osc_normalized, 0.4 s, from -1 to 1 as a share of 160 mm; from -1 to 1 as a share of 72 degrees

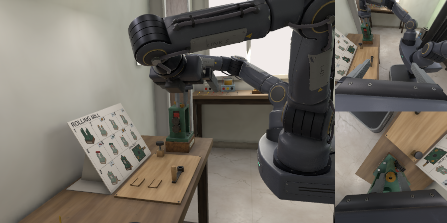R 531 -269 237, 0 1 -100, 71 70 1, 33. L 358 349 389, -15 -87 -47, -99 16 2, 110. Base. Camera 232 996 459, 28 -94 -19, -96 -27 -5

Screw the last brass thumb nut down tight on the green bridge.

[0.002, -0.002, -0.003, 0.001, 0.002, 0.003, 0.60, 0.000, 0.000, 0.000, 0.000, 0.000, 0.000, -1.00, 0.000, 0.000, 0.000]
